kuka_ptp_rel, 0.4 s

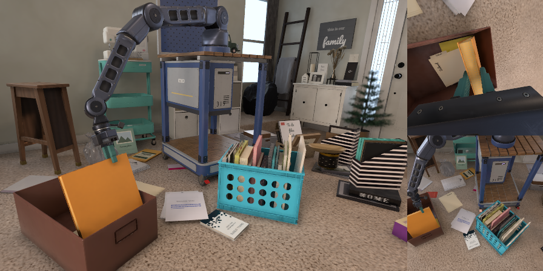R joints 74 94 6 53 23 39 -26, 486 -855 370, 32 14 -94, 87 36 35, 23. Camera 1470 -1081 743, -79 55 -27, 57 82 2

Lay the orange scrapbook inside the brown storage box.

PTP_REL {A1 5.55, A2 5.66, A3 4.16, A4 -8.27, A5 1.07, A6 7.63, A7 -5.69}
GRIP(53.3)
